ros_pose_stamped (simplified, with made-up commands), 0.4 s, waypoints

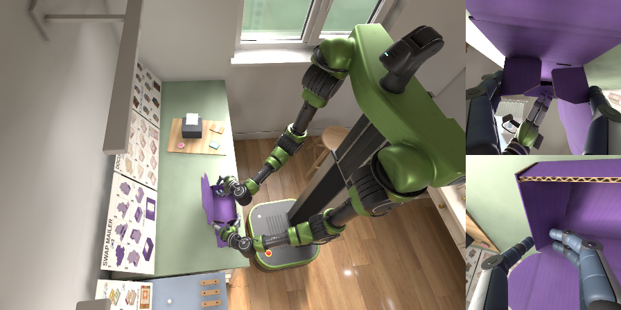R 470 -141 66, 40 -30 -86, 5 95 -31, 25, tips 0 -23 146, 12 18 146, -12 21 147. L 461 27 43, -6 -81 -58, 100 -6 -1, 126, tips 0 81 142, 12 -66 147, -12 -67 148. Base. Camera 591 453 1387, -15 -51 -85, -98 18 6
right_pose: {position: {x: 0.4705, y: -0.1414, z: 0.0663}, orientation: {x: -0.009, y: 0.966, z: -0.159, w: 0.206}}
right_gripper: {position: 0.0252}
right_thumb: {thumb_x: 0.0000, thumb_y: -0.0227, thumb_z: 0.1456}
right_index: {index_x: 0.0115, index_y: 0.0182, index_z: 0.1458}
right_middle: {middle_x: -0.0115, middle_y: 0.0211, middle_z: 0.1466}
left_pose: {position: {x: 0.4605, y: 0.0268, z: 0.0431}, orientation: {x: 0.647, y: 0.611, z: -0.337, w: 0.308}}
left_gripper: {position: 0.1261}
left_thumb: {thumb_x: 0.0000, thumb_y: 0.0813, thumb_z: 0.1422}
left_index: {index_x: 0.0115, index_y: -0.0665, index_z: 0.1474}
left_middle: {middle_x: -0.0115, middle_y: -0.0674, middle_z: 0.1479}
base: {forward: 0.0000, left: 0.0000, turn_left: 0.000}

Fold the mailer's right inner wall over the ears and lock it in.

right_pose: {position: {x: 0.4808, y: -0.1483, z: 0.0693}, orientation: {x: 0.133, y: 0.959, z: -0.111, w: 0.226}}
right_gripper: {position: 0.0061}
right_thumb: {thumb_x: 0.0000, thumb_y: -0.0116, thumb_z: 0.1421}
right_index: {index_x: 0.0115, index_y: 0.0202, index_z: 0.1466}
right_middle: {middle_x: -0.0115, middle_y: 0.0208, middle_z: 0.1467}
left_pose: {position: {x: 0.4586, y: 0.0230, z: 0.0397}, orientation: {x: 0.653, y: 0.605, z: -0.339, w: 0.304}}
left_gripper: {position: 0.1035}
left_thumb: {thumb_x: 0.0000, thumb_y: 0.0644, thumb_z: 0.1485}
left_index: {index_x: 0.0115, index_y: -0.0477, index_z: 0.1510}
left_middle: {middle_x: -0.0115, middle_y: -0.0551, middle_z: 0.1506}
base: {forward: 0.0001, left: 0.0000, turn_left: 0.000}
